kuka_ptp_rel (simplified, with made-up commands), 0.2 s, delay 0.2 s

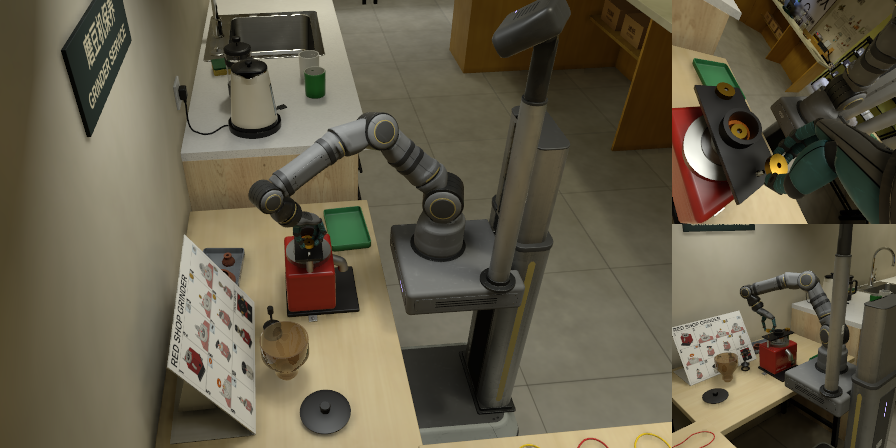R joints 14 37 43 81 -21 108 -172, 413 71 246, 0 0 -100, -92 -40 0, 20, tips 12 22 104, 20 54 105, 5 54 105. Torso joints 508. Base. Camera 433 1270 1252, -6 -78 -62, -100 8 -1

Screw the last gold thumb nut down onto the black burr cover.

PTP_REL {A1 -0.08, A2 0.30, A3 -0.12, A4 0.25, A5 -0.13, A6 -0.50, A7 0.12}
GRIP(4.9)
